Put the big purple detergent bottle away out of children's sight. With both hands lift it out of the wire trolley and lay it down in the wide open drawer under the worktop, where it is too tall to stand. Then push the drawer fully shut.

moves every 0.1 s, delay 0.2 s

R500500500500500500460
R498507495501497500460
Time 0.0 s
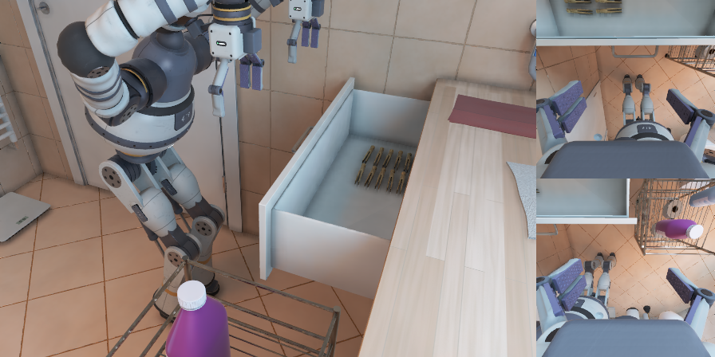C536 R488589435500600500460500408120e429561425 L524595518500600500461500408120e512560581

R495519487503492500460
R492531479505486500500
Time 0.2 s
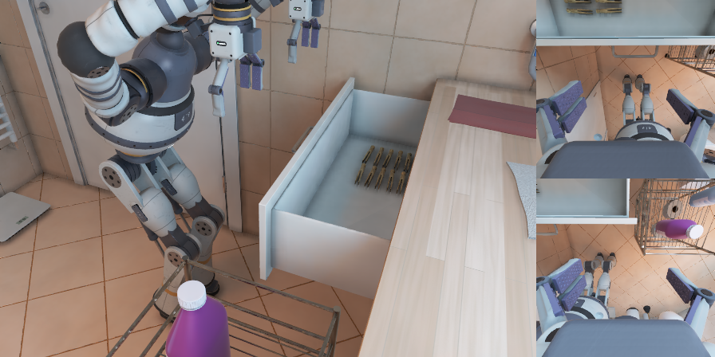C536 R488589434500600500461500408120e429561425 L524595518500600500461500408120e512560581

R489538474506483500460
R487540472507482500464
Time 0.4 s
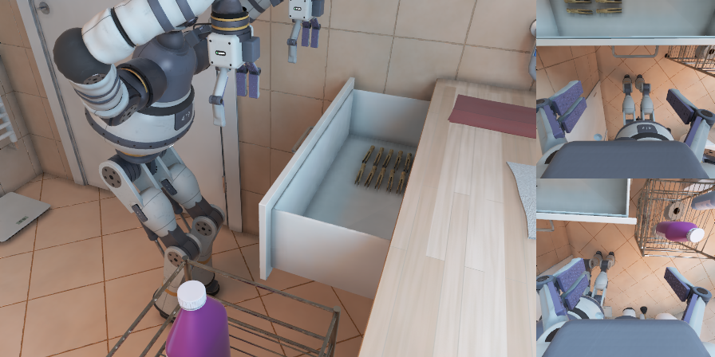C536 R487594431500600502467502406107e427564423 L524595518500600500461500408120e512560581

R486541471507481499500
R485541471506481498500
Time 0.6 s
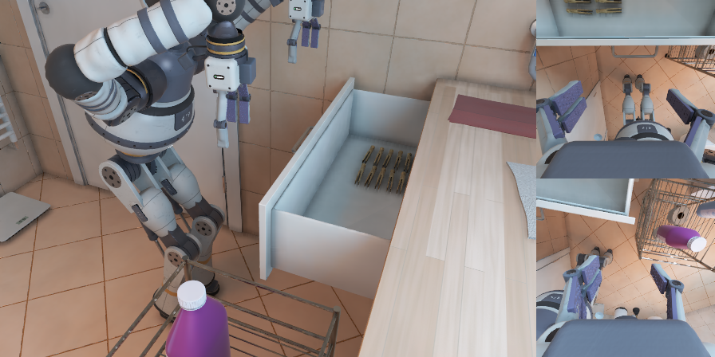C536 R485601426499600507479506403080e424569418 L524595518500600500461500408120e512560581

R483540471506481497500
R481539471505481497500
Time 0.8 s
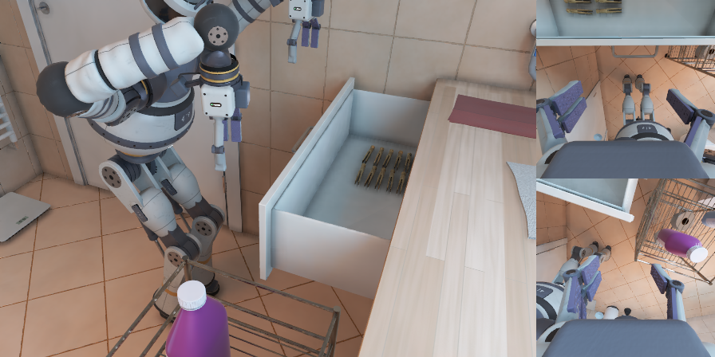C536 R483609421499599512491511401080e421574414 L524595518500600500461500408120e512560581

R480539471505481497500
R479538471505481496500
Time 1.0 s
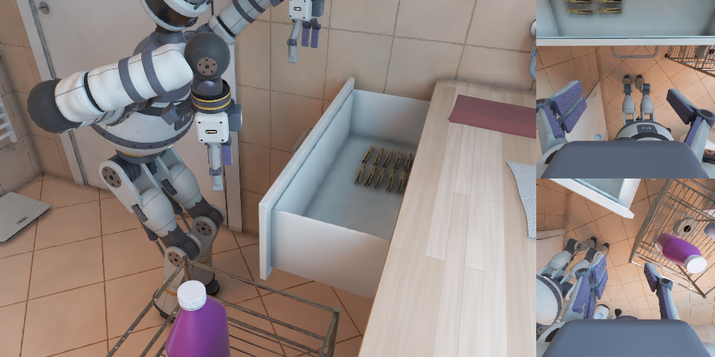C536 R479617415499599516504516401060e417580411 L524595518500600500461500408120e512560581

R477536471504481495500
R474535472504481494500
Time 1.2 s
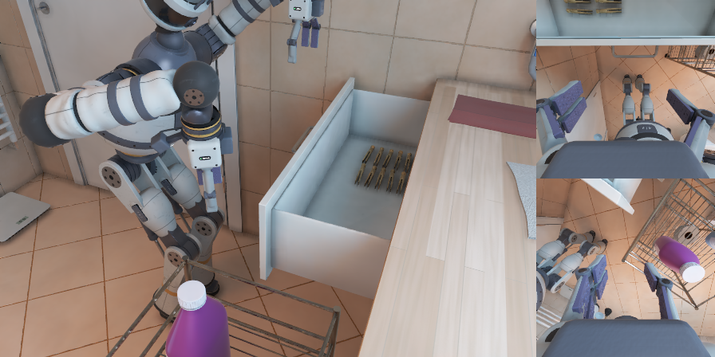C536 R475625409499598519517519403060e413586409 L524595518500600500461500408120e512560581

R473533472503481494500
R470532473502481493500
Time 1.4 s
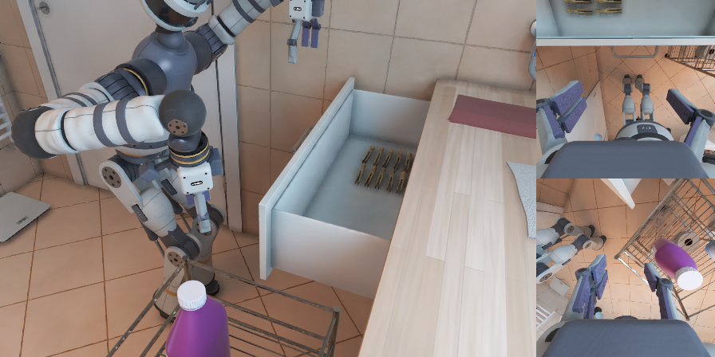C536 R471632403500597522530521407060e408591408 L524595518500600500461500408120e512560581

R468530473501481492500
R466529474500481491500
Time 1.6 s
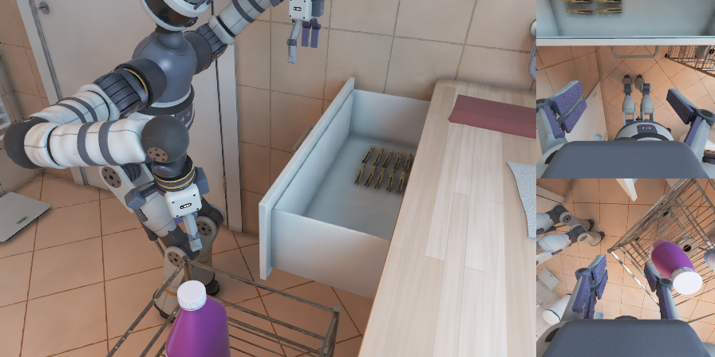C536 R466638398502597525543522412060e404595407 L524595518500600500461500408120e512560581

R465527474499482491500
R466527476498483491500
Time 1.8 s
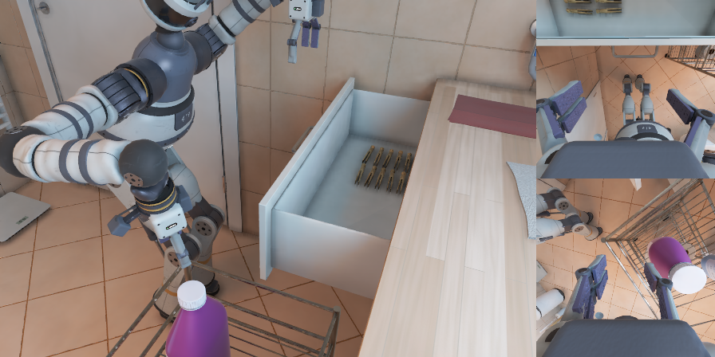C536 R459644393504596527555520419060e399600407 L524595518500600500461500408120e512560581

R468527478497483490500
R473527480495483489500
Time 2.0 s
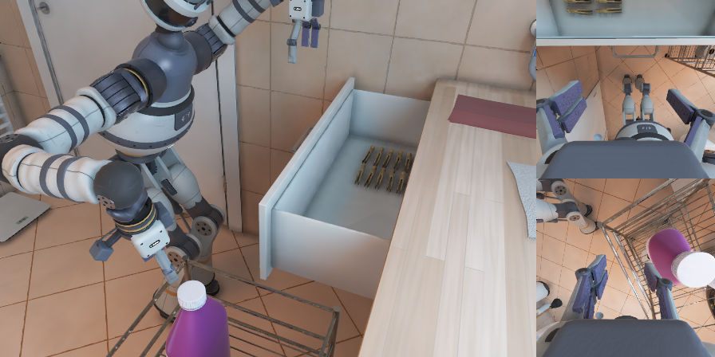C536 R452649388507596527565516426060e394604408 L524595518500600500461500408120e512560581

R476528482494484489500
R481528485492485489500
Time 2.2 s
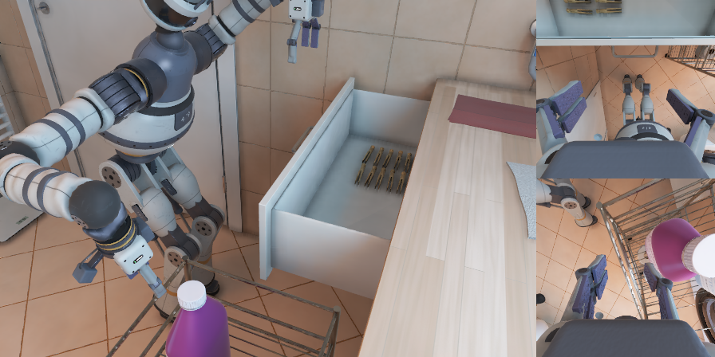C536 R446655383511596526574510434060e389609410 L524595518500600500461500408120e512560581

R484529487491486488500e478516512
R488531490491488489500
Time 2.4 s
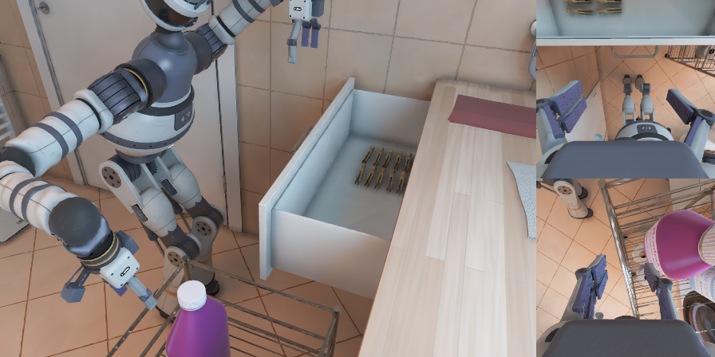C536 R442660380516596524581501442060e385613411 L524595518500600500461500408120e512560581

R491536493492491492500
R497537496494495495500
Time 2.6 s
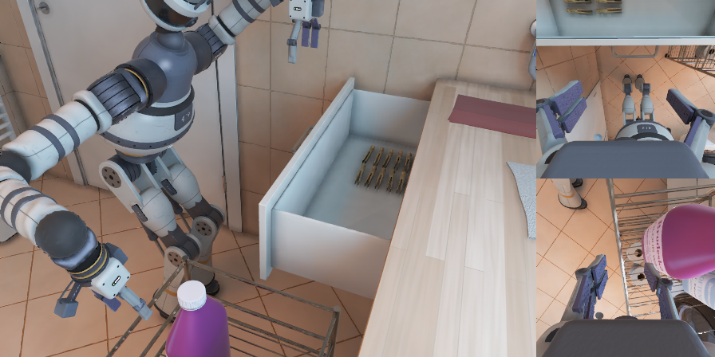C536 R439666378522595520586491450060e381616414 L524596518500600500461500408120e512560581

R501535499
R503524501
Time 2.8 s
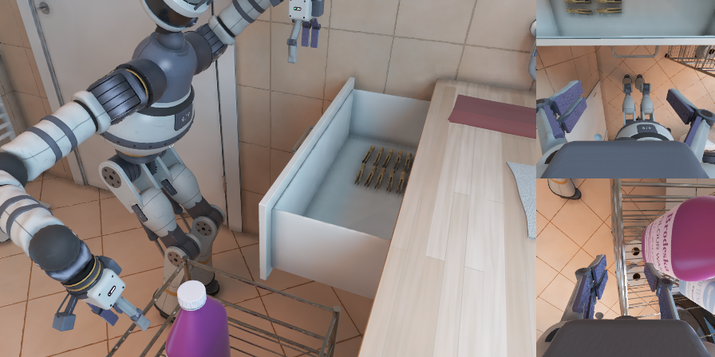C536 R437673376525595517588484456060e377618416 L524595518500600500461500408120e512561581

R502512501
hold
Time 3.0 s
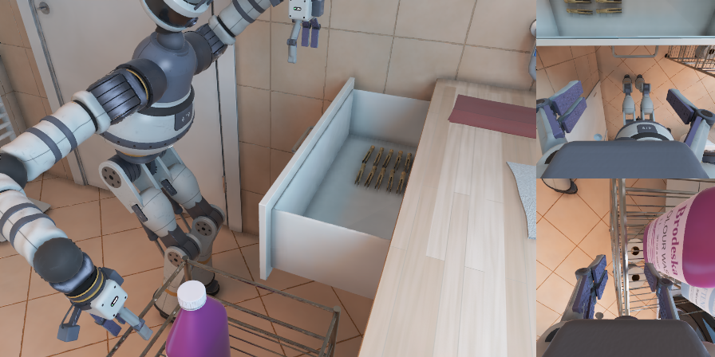C536 R438680376526595516589483457060e377619416 L524595518500600500461500408120e512561581

hold
hold
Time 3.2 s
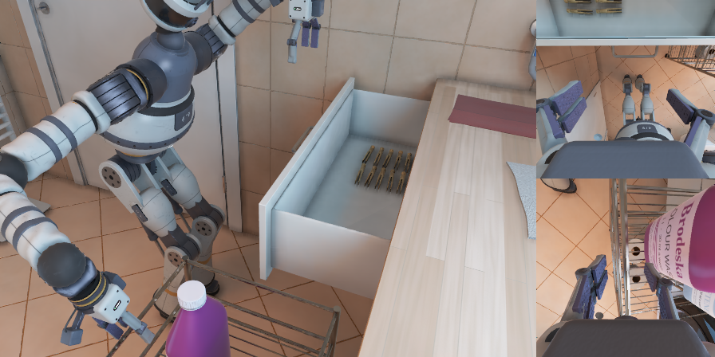C536 R438682376526595516588483457060e377619416 L524595518500600500461500408120e512561581

hold
R500499500500500500460
R500500500500500500460
R500500500500500500460
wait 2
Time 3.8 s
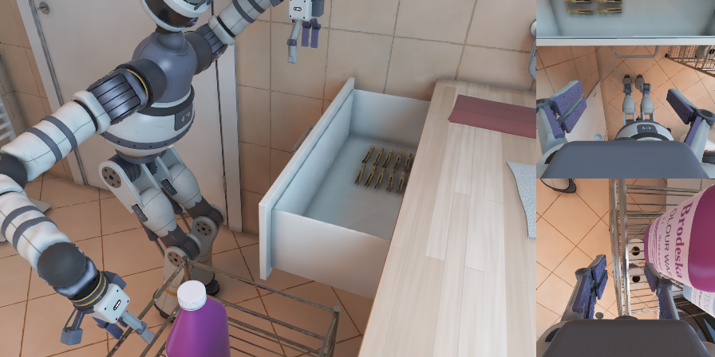C536 R438682376526595516588483456060e377619416 L524595518500600500461500408120e512561581

R500500500500500500460
R500500500500500500472
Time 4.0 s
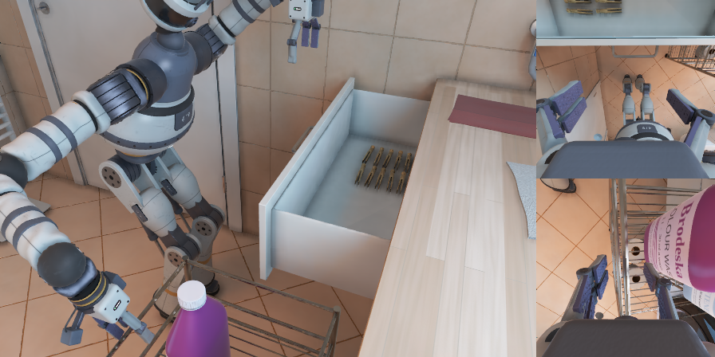C536 R438682376526595516588483456051e377619416 L524595518500600500461500408120e512561581

hold
hold
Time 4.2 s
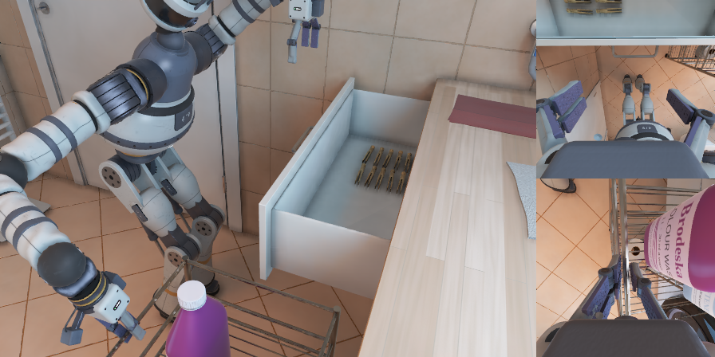C536 R438682376527595516588483456011e377619416 L524595518500600500461500408120e512561581

hold
R498500502
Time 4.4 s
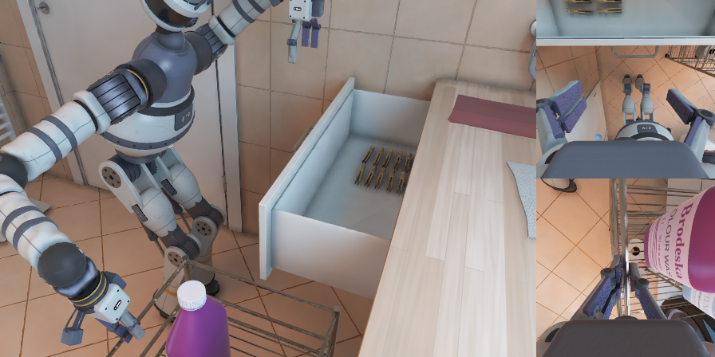C536 R438682376526595516589483458010e377619416 L524595518500600500461500408120e512561581

R489499506500502499500
R477499511
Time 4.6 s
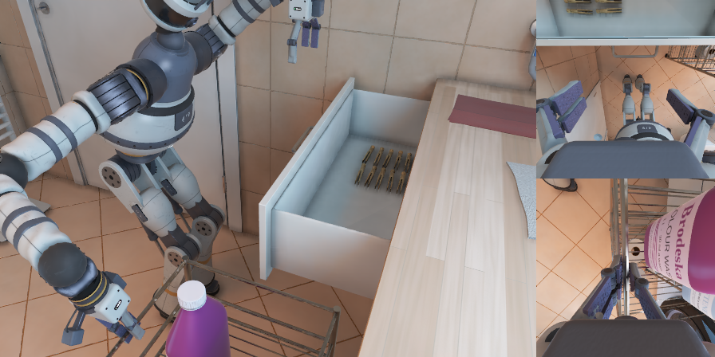C536 R438682376526595516589483459009e377619416 L524595518500600500461500408120e512561581

R464500517e471521526
R456500520
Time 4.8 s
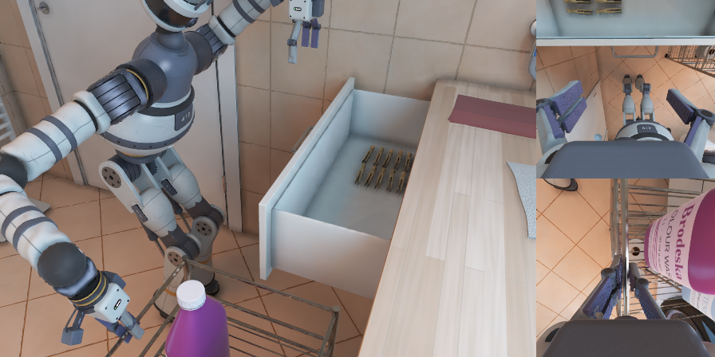C536 R437682377526595516589482459009e376620417 L524596518500600500461500408120e512561581

R453500522
R452500521
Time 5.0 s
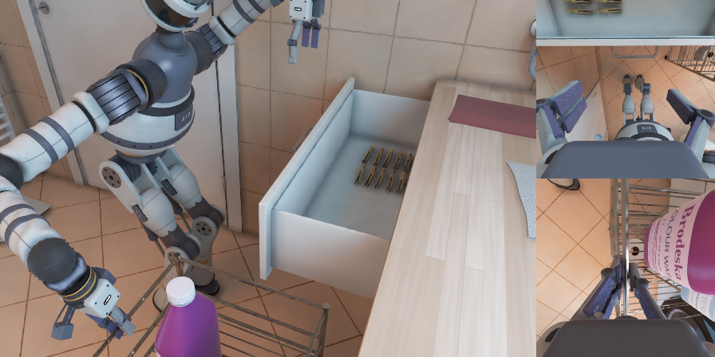C536 R431682379527595515589481459009e370623421 L524595518500600500461500408120e512561581

R452500521e474508533
R452500521e477507533
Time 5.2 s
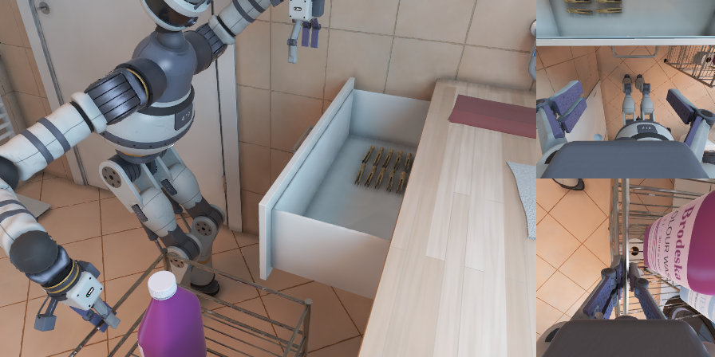C536 R422682383527595515589481459009e364627428 L524595518500600500461500408120e512560581

R452500520e478505535
R453500519e481501532
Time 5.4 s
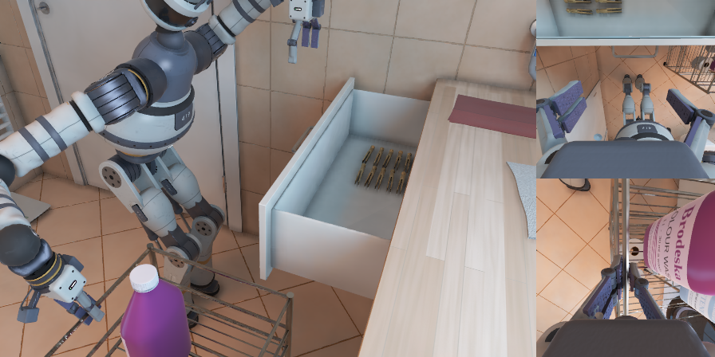C536 R413682388527595515589481459009e359628434 L524596518500600500461500408120e512560581

R457501518e483496529
R462501515e485489524
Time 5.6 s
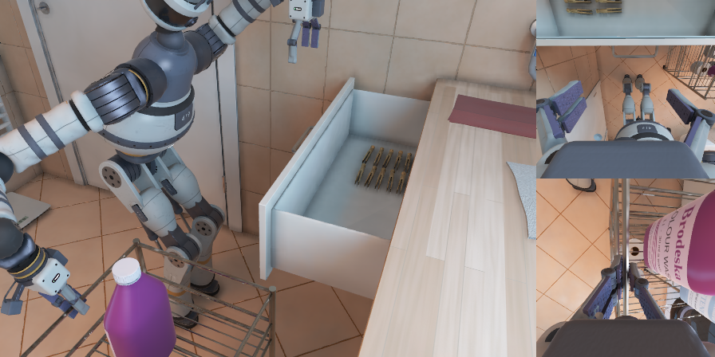C536 R404682392527595515589481459009e354629441 L524595518500600500461500408120e512560581

R468500512e488488519
R475500509501502501540
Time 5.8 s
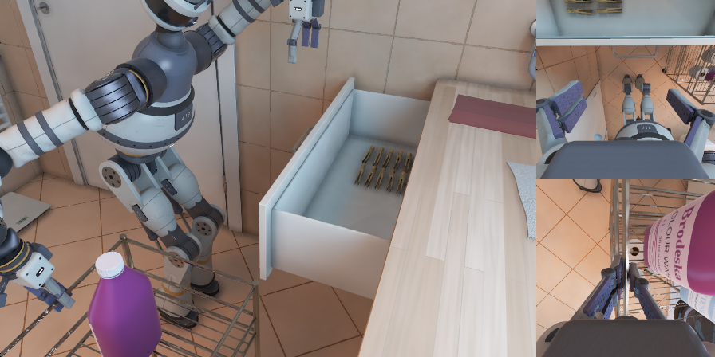C536 R396682395527595515589481459009e350629447 L524595518500600500461500408120e512560581

R485500504501502500540
R494500500501502500540
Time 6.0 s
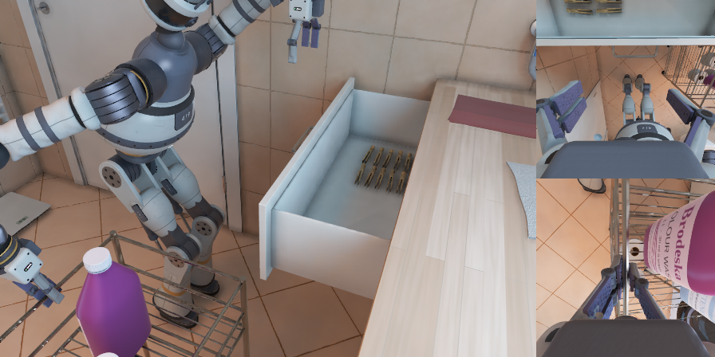C536 R389682398527595515589481459009e348627451 L524595518500600500461500408120e512560581

R498500498501502500540
R500500498501502500540
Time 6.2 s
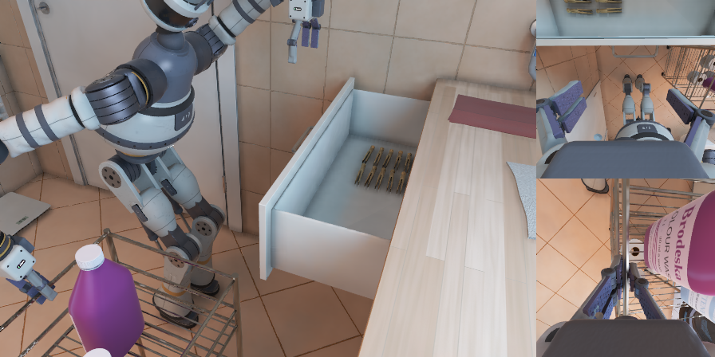C536 R386682400527595516589482459009e347626454 L524595518500600500461500408120e512561581

R501501499501501500536
R501500500
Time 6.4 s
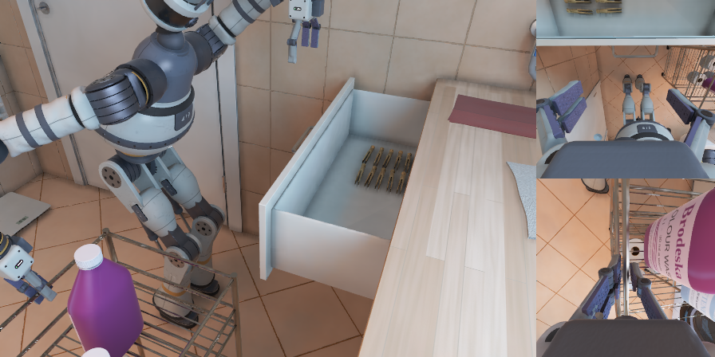C536 R385682399527595516589482458024e347626454 L524595518500600500461500408120e512561581

R500500500
R500500500
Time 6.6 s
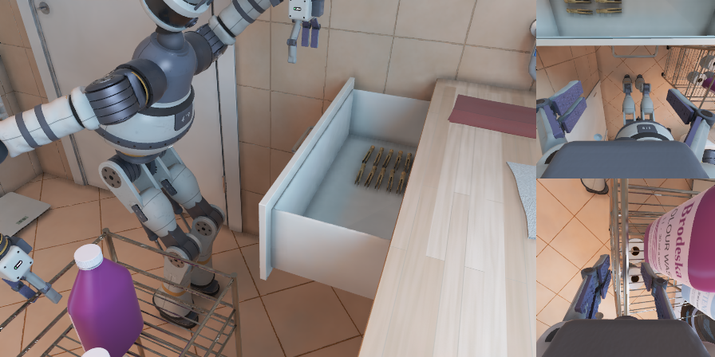C536 R386682399527595516589482458049e347626453 L524595518500600500461500408120e512561581

hold
hold
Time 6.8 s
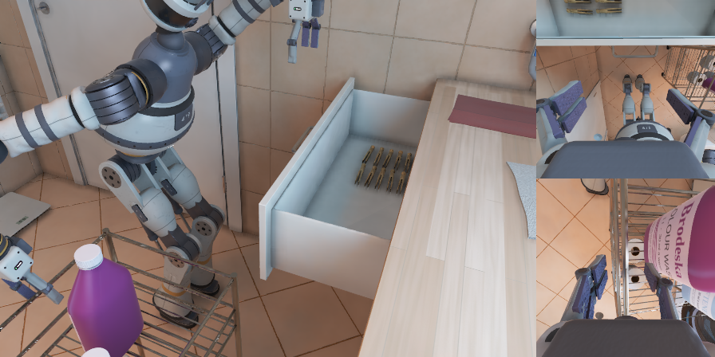C536 R386682399527595516589482457060e347626453 L524595518500600500461500408120e512561581

hold
R499496499500500500540 L494507492497505501490
